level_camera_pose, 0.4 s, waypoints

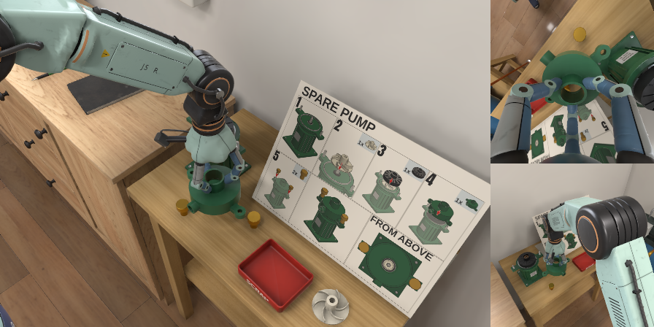R -75 701 575, -1 100 0, 49 1 87, 36, tips 0 -26 146, 23 13 146, -22 13 146. Camera 1625, -1 75 66, 100 2 0
R481675394499600500549501587036t500500500i500500500m500500500

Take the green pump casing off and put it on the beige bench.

R481695394499600499549501587021t500519491i476486487m524485486
